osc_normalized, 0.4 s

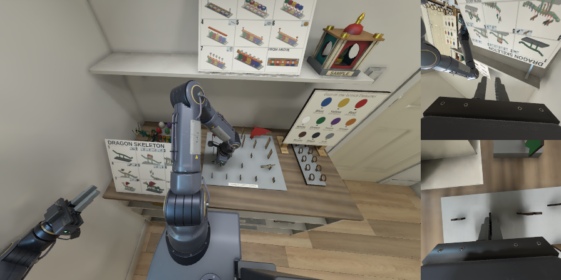R -21 -522 38, 35 0 -94, -1 -100 0, 4. L 398 -231 271, -56 -82 14, 82 -57 -8, 18. Base. Head -86 49. Camera -23 -80 761, 5 -65 -76, -100 -7 0

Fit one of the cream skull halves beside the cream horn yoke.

[0.003, 0.001, 0.046, 0.000, 0.000, 0.000, 1.00, 0.000, 0.002, 0.000, 0.000, 0.000, 0.000, 0.67, 0.000, 0.000, 0.000, 0.000, 0.000]
